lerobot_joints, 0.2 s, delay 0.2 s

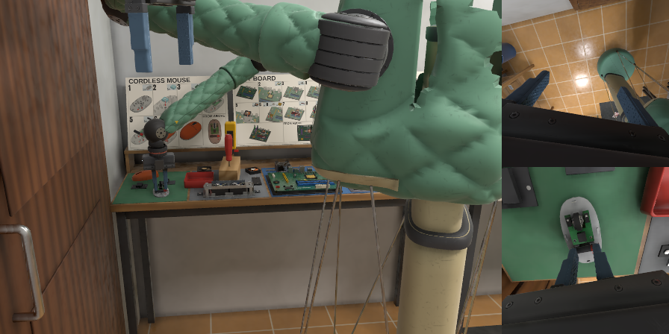R joints 84 42 -114 93 -97 62 -69, 793 -245 17, 0 0 -100, -84 -55 0, 24. L joints 101 -13 63 141 -119 -100 -133, 298 528 534, 0 0 -100, 0 -100 0, 110. Torso joints 817. Base. Camera -25 1104 581, 31 -90 -30, -95 -32 -1
{"right_j1.pos": 83.9, "right_j2.pos": 41.6, "right_j3.pos": -114.1, "right_j4.pos": 92.7, "right_j5.pos": -96.8, "right_j6.pos": 62.0, "right_j7.pos": -69.5, "right_grip.pos": 22, "left_j1.pos": 100.5, "left_j2.pos": -13.4, "left_j3.pos": 63.0, "left_j4.pos": 141.1, "left_j5.pos": -119.4, "left_j6.pos": -99.9, "left_j7.pos": -132.7, "left_grip.pos": 100, "t1.pos": 816.8, "forward.pos": 0.0, "left.pos": 0.0, "turn_left.pos": 0.0}

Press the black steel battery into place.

{"right_j1.pos": 83.3, "right_j2.pos": 41.3, "right_j3.pos": -114.2, "right_j4.pos": 92.1, "right_j5.pos": -97.1, "right_j6.pos": 61.5, "right_j7.pos": -69.7, "right_grip.pos": 22, "left_j1.pos": 100.4, "left_j2.pos": -13.5, "left_j3.pos": 63.0, "left_j4.pos": 141.1, "left_j5.pos": -119.4, "left_j6.pos": -99.9, "left_j7.pos": -132.6, "left_grip.pos": 100, "t1.pos": 816.7, "forward.pos": 0.0, "left.pos": 0.0, "turn_left.pos": 0.0}
